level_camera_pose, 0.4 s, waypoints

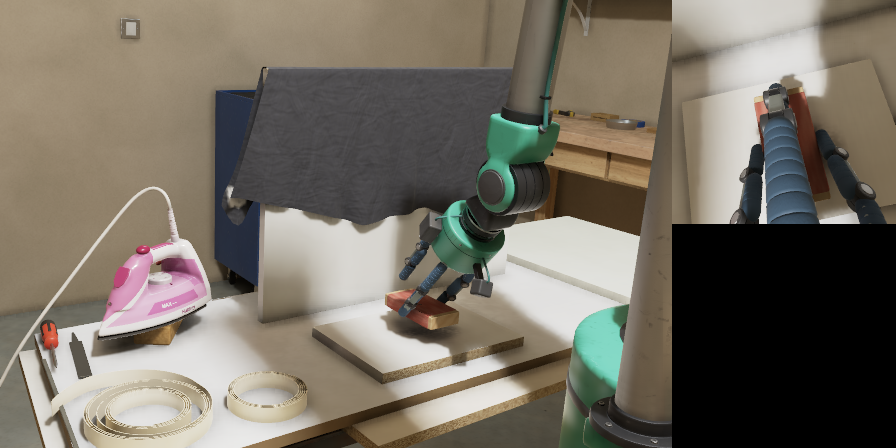R 158 450 1231, -35 77 53, 51 -32 80, 71. Camera 566, 1 26 97, 100 -5 0
R540612558465577553551468580071

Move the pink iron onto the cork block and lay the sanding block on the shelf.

R539614558465577553551468580061
